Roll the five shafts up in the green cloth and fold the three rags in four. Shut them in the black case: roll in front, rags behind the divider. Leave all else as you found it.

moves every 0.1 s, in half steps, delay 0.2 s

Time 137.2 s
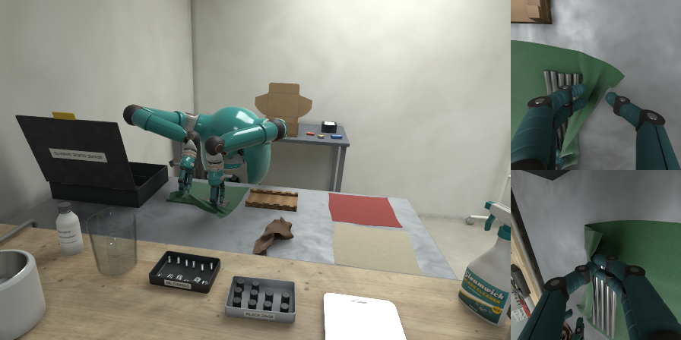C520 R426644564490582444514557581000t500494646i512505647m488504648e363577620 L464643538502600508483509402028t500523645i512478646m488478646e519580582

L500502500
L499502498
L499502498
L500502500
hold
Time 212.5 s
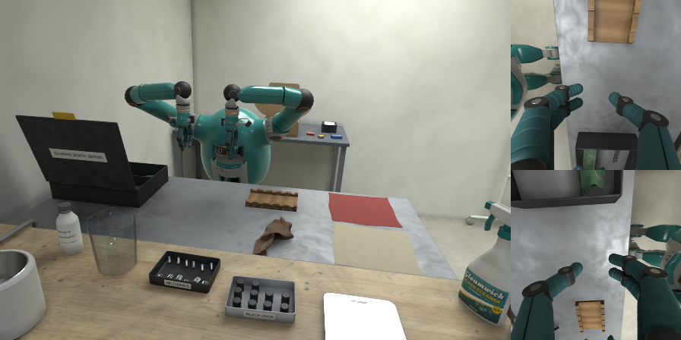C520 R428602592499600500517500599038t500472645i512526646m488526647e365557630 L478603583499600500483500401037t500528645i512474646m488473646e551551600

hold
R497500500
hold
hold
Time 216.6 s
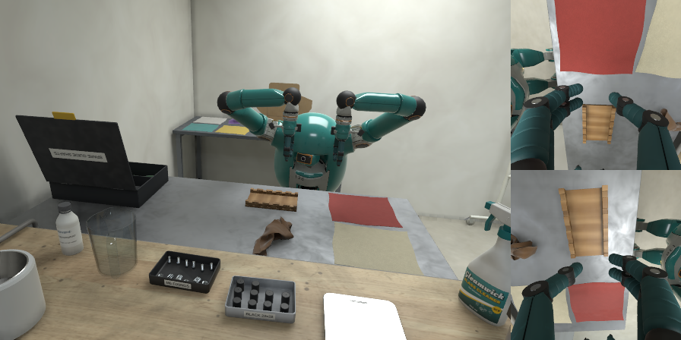C520 R537602568500600500517500598038t500472645i512526646m488526647e476557605 L587603559500600500483500402037t500528645i512474646m488473646e662551576

B501536499
B502535500
B502533500
B501532500
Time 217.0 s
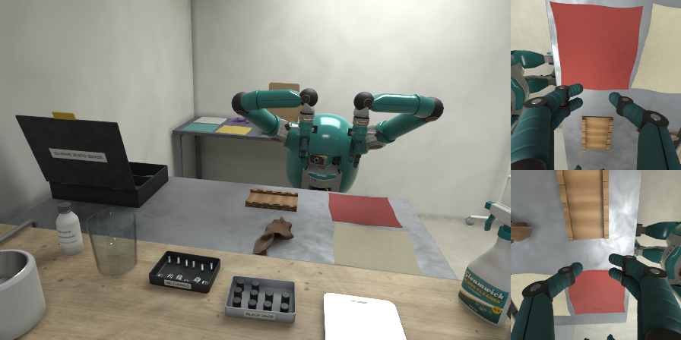C520 R552602565500600500517500598038t500472645i512526646m488526647e491557602 L602603556500600500482500402037t500528645i512474646m488473646e677551572

B501530500
B501529500
B501527500
B501525500
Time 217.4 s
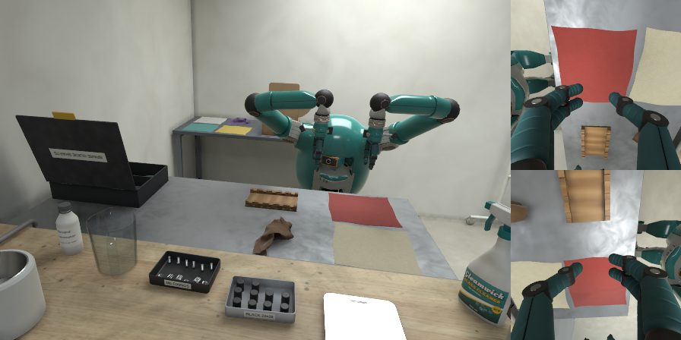C520 R566602562500600500517500598038t500472645i512526646m488526647e504557599 L616603553500600500482500402037t500528645i512474646m488473646e690551570

B501523500
B501521500
B501519500
B500518500
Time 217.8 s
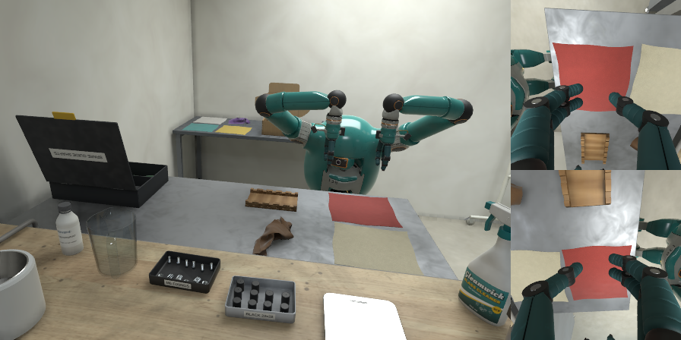C520 R576602560500600500517500598038t500472645i512526646m488526647e514557597 L626603550500600500482500402037t500528645i512474646m488473646e700551567

B500516500
B501514500
B501511500
B500509500
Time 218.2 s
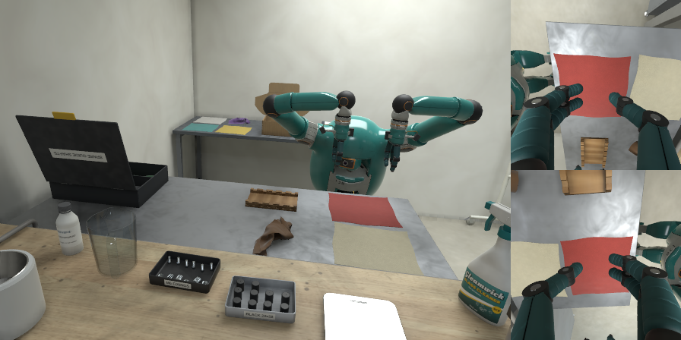C520 R583602558500600500517500598038t500472645i512526646m488526647e521557595 L633603549500600500482500402037t500528645i512474646m488473646e707551566

B500507500
B500505500
hold
hold
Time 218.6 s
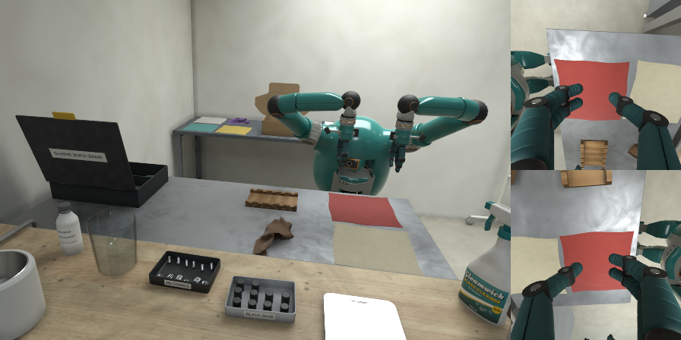C520 R587602557500600500517500598038t500472645i512526646m488526647e524557595 L637603548500600500482500402037t500528645i512474646m488473646e710551565

hold
hold
hold
R500522500 L501522502
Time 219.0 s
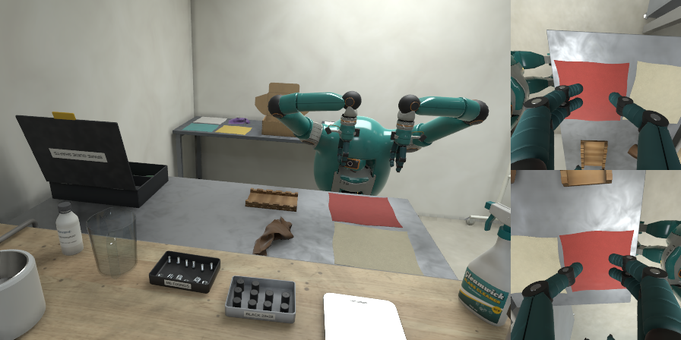C520 R587602557500600500517500598038t500472645i512526646m488526647e524557595 L637603548500600500482500402037t500528645i512474646m488473646e710551565

R498544501 L500544503
R498560501 L500560503
R498566501 L500566503
R497572502 L501572504
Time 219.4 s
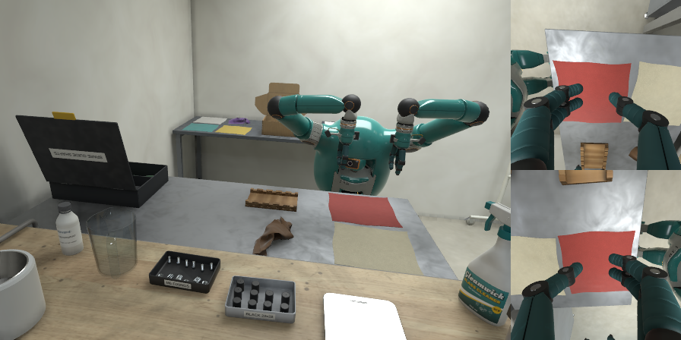C520 R587608557500600500517500598038t500472645i512526646m488526647e523560594 L637609549500600500482500402037t500528645i512474646m488473646e711554564

R497576502 L499576506
R498576501e491526492 L498576504e497520487
R498576501e492522493 L500576503
R498572501e493528491 L501570504
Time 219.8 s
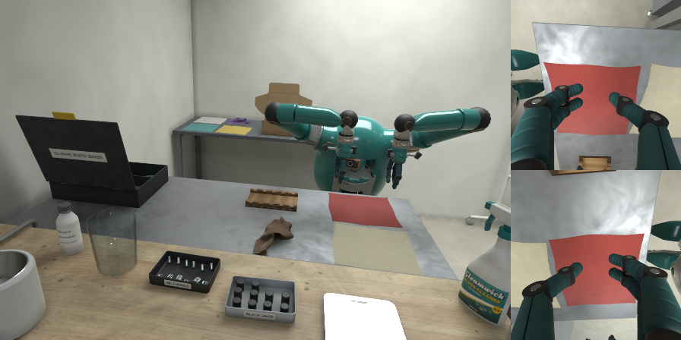C520 R586624558500600500517500598038t500472645i512526646m488526647e520566592 L637625550500600500482500402037t500528645i512474646m488473646e711559560

R498566501e494530489 L501566504
R498556501e495526491 L501558504
R498546501e495520494 L500546503
R498528501e498510497 L500526503
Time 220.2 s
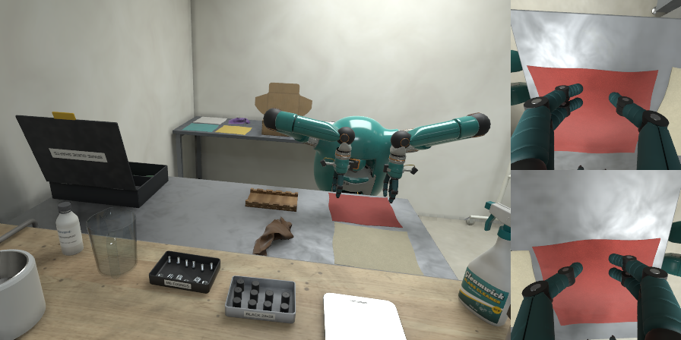C520 R586637558500600500517500598038t500472645i512526646m488526647e519571590 L637638550500600500482500402037t500528645i512474646m488473646e710563558

hold
hold
L500500500
hold
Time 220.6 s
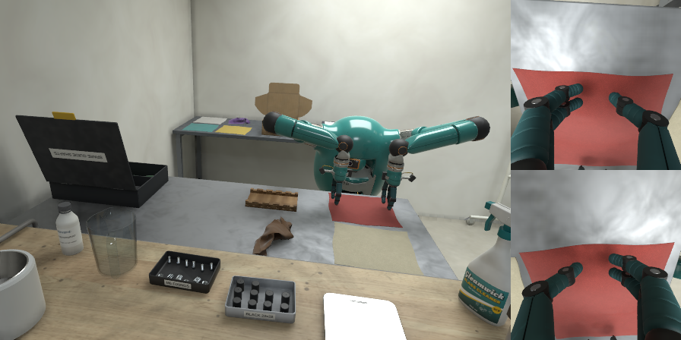C520 R586644558500600500517500598038t500472645i512526646m488526647e519573589 L637644551500600500482500402037t500528645i512474646m488473646e709565557

R500504500 L500504500
R500508500 L500510500
R501514502 L500514500
R500514500 L500514500
R500514500 L500514500
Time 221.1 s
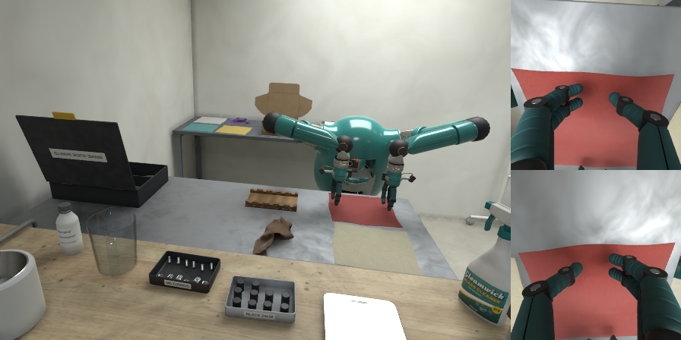C520 R586645558500600500517500598038t500472645i512526646m488526647e519574589 L637646551500600500482500402037t500528645i512474646m488473646e709566556

R500514500 L500514500
R501514502 L500512500500498500500
R500512500 L501510502
L501506502
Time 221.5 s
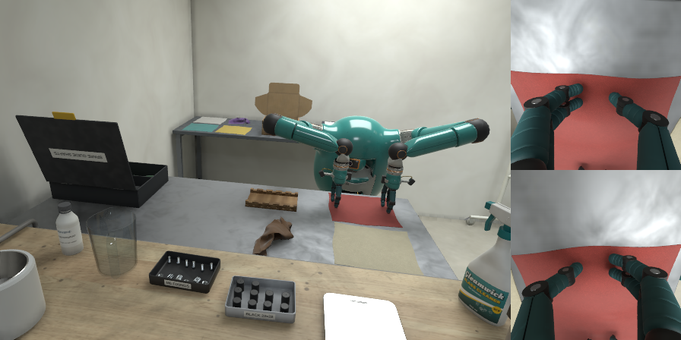C520 R586648558500600500517500598038t500472645i512526646m488526647e519576588 L637649551500600500482500402037t500528645i512474646m488473646e708568555

L500504500
Li500499501
Lm500500501
Rt500503500i500497500m500496500 Lt500496500i500503501m500503501
Rt500504500i500496500m500495500 Lt500495500i500504500m500504500
Rt500504500 Lt500495500i500504500m500505500
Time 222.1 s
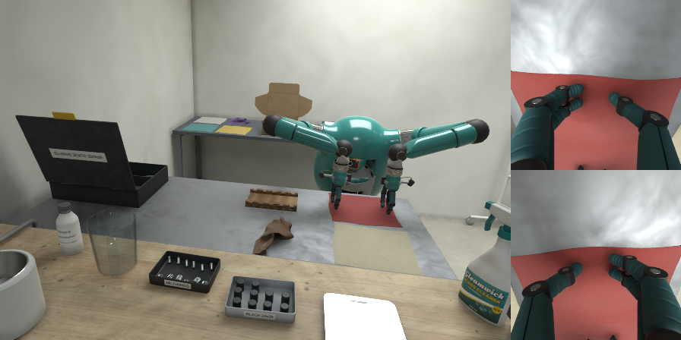C520 R586649559500600500517500598037t500472645i512526646m488526646e519576588 L637649551500600500483500401036t500527645i512475646m488474647e708568555

Rt500504500i500496500m500496500 Lt500495500i500505500m500505500
Rt500504500i500496500m500496500 Lt500495500m500505500
Rt500504500m500496500 Lt500495500i500504500m500505500
Rt500504500i500496500m500496500 Lt500495500i500504500m500504500
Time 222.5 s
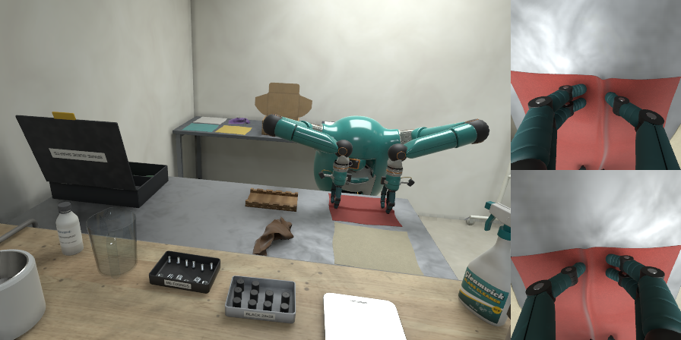C520 R586649559500600500517500598026t500478645i512521646m488520646e519576588 L637649551500600500483500401024t500521645i512480646m488480646e708568555

Rt500504501i500497501m500496501 Lt500495500i500504500m500504500
Rt500504501i500497501m500496501 Lt500496500i500504500m500504500
Rt500504500i500496500m500495500 Lt500496500i500504500m500504500
R500504500t500505500i500495500m500494500 Lt500496500m500504500
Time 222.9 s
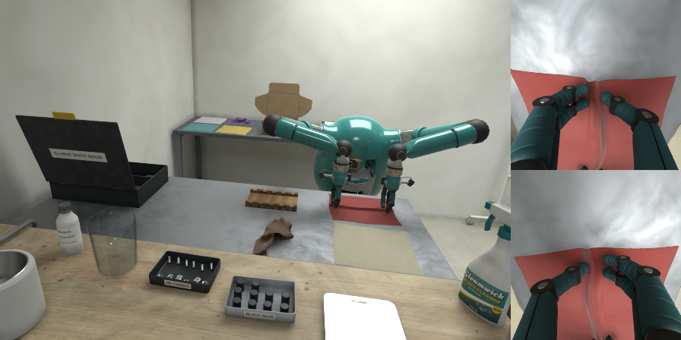C520 R586649558500600500517500599017t500482646i512517646m488516647e519576588 L637649551500600500483500401013t500515645i512484646m488484646e708568555

Rt500505500i500495500m500494500 Lt500496500i500504500m500504500
Rt500505500i500496500m500495500 Lt500496501m500504501
Rt500505500i500496500m500495500 Lt500496501i500503501m500504501
Rt500505500i500496500m500495500 Lt500496500i500503500m500504500
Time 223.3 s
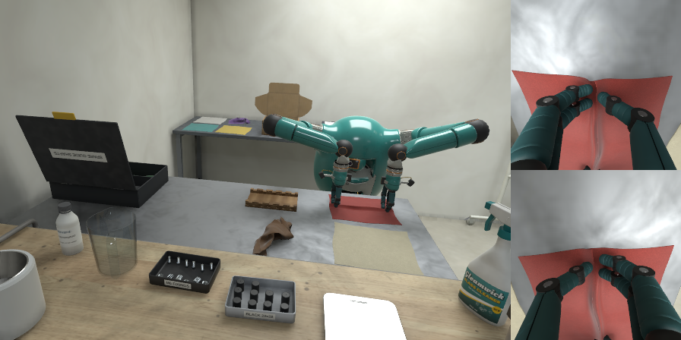C520 R586649558500600500517500599005t500488645i512512646m488510647e519576588 L637649551500600500483500401004t500510645i512488646m488489646e708568555

Rt500505500i500496500m500495500 Lt500495500i500504500m500506500
Rt500505500i500496500m500494500 Lt500495500i500505500m500506500
Rt500502499i500495500m500496499 Lt500499500m500506500
Rt500501499i500495500m500499499 Lt500500499i500506500m500502499
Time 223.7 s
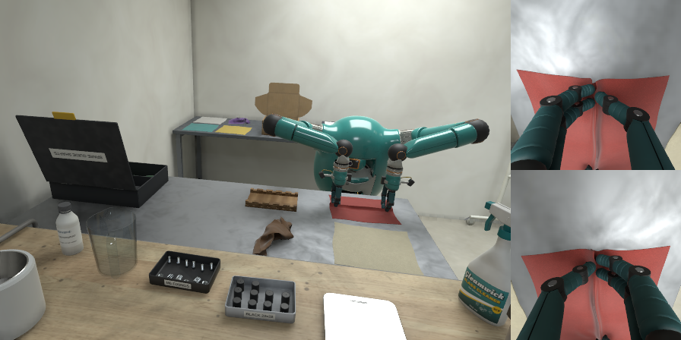C520 R586649558500600500517500599000t500491646i512508647m488507648e519576588 L637649551500600500483500401000t500507646i512491647m488492648e708568555

Ri500494500m500499499 Li500506500
Ri500494499 Li500507499
Rt500505498i500497498m500495498 Lt500496499i500502499m500504499
R499506498500500500500t500509496i500496497m500493497 Lt500493497i500503498m500506498
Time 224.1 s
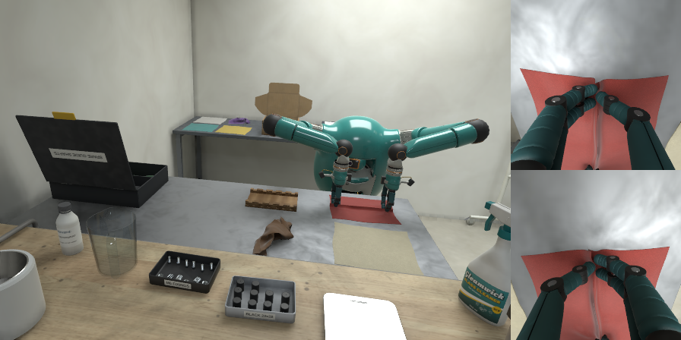C520 R586649559500600500517500599000t500490646i512504647m488507647e519576588 L637649551500600500483500401000t500509646i512495647m488493647e708568555

Ri500495497 Lt500491496i500505497m500507497
R498504501
R498504501i500495498
Li500505498
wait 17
R498496501 L502498499
R498490501 L502490499
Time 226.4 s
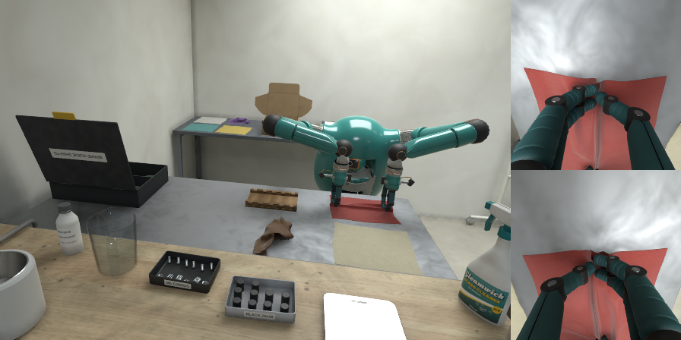C520 R586649558500600499517500599000t500491646i512505646m488505646e519576588 L637649551500600500483500401000t500508646i512495647m488494647e708568555

R500482500 L500484500
R500478500 L501478502
R500476500 L501476502
R499476498 L502476499
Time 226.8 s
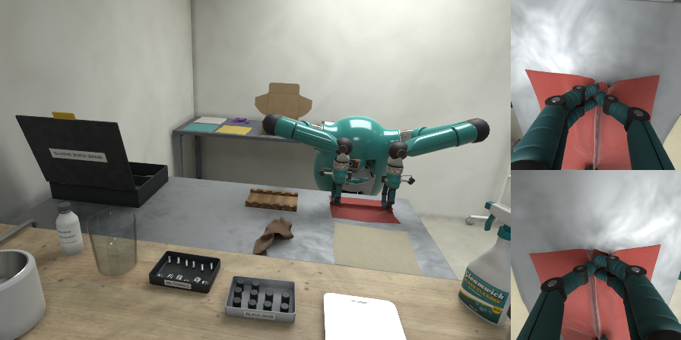C520 R586646559500600500517500599000t500492645i512505646m488505646e519574589 L637646551500600500483500401000t500507646i512495647m488494647e709567556

R497476500 L500476500
R498478501 L500478500
R500480500 L502480499
R500484500 L502484499
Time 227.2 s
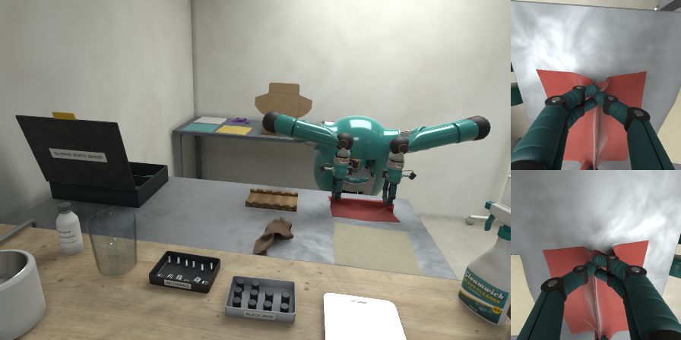C520 R586640559500600500517500599000t500492645i512505646m488505646e519572590 L637641551500600500483500401000t500507646i512495647m488494647e710565557

R500492500
L500498500
hold
hold
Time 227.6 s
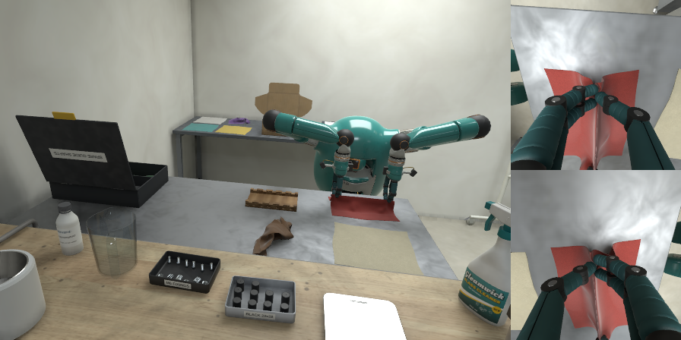C520 R586638558500600500517500599000t500492645i512505646m488505646e519571590 L637639551500600500483500401000t500507646i512495647m488494647e710564558

R499490498 L500490497
R498478494 L501476494
R497468492 L499468493
R497464492 L498466491
R498464491e505480506 L499464488e499482508
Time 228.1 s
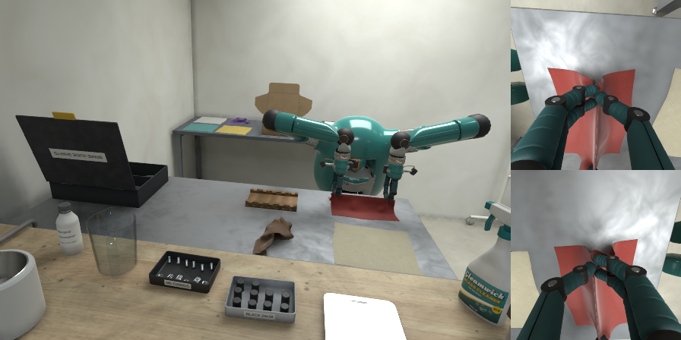C520 R586635558500600500517500598000t500492645i512505646m488505646e519570591 L637635550500600500483500401000t500507646i512495647m488494647e710562558

R497464490 L500464487
R499464488 L500466487
R497468487 L499468486
R496470482 L498470481
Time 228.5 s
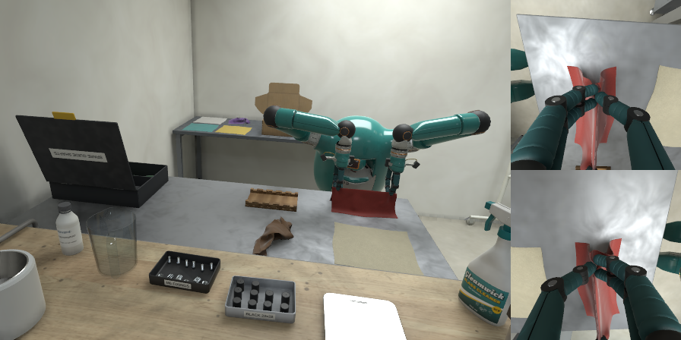C520 R585627556500600500517500599000t500492645i512505646m488505646e520566592 L637628548500600500483500401000t500507646i512495647m488494647e710559560

R494472477 L497472477
R495474474 L496474472
R493476472 L495474471
R495478474 L496478472
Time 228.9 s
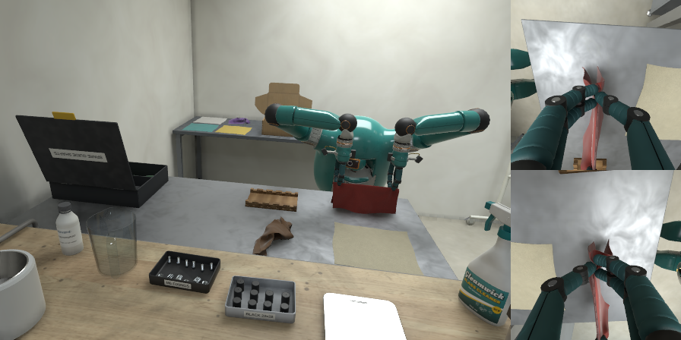C520 R585621552500600500517500599000t500492645i512505646m488505646e521565591 L636622544500600500483500401000t500507646i512495647m488494647e709559560

R497482480 L497484480
R499490488 L499490488
hold
hold
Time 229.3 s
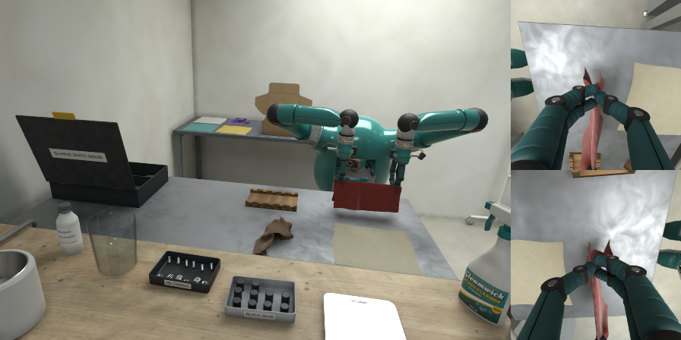C520 R584616547500600500517500599000t500492645i512505646m488505646e523564590 L635617538500600500483500401000t500507646i512495647m488494647e707558560

hold
hold
hold
hold
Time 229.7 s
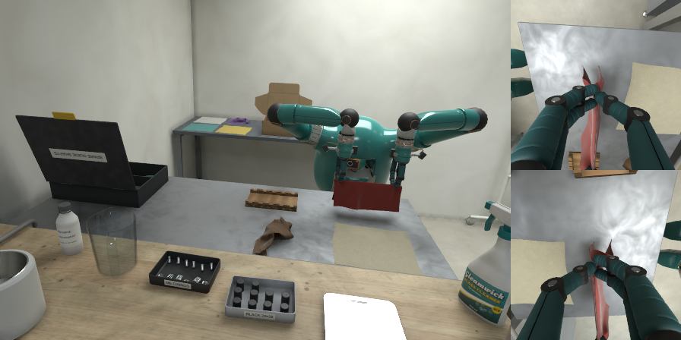C520 R584616546500600500517500599000t500492645i512505646m488505646e524564590 L635617538500600500483500401000t500507646i512495647m488494647e707558560

hold
hold
hold
hold
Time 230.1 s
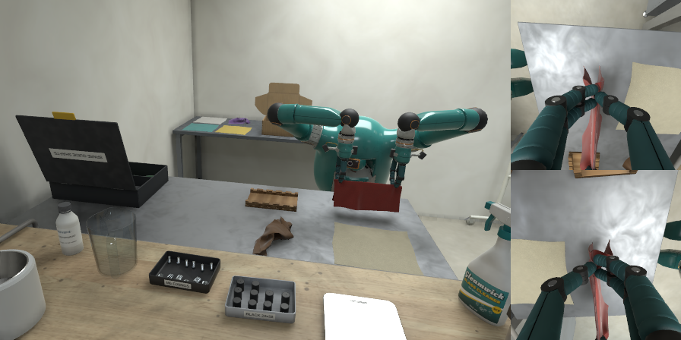C520 R584616546500600500517500598000t500492645i512505646m488505646e524564590 L635617538500600500483500401000t500507646i512495647m488494647e707558560

hold
hold
hold
hold
